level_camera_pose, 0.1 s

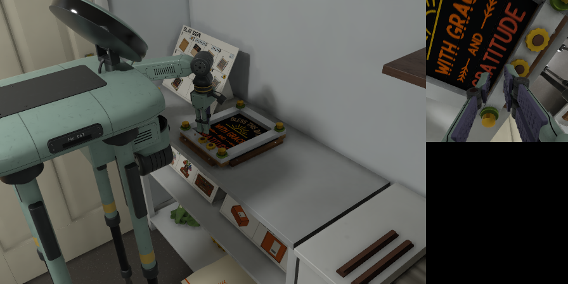R -65 773 1283, -2 100 0, -47 -1 -88, 21. Base. Camera 848, -3 55 84, 100 5 0
R484693571498600500453499412021 B500500500

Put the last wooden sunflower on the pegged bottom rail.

R486693585497600502445500416043
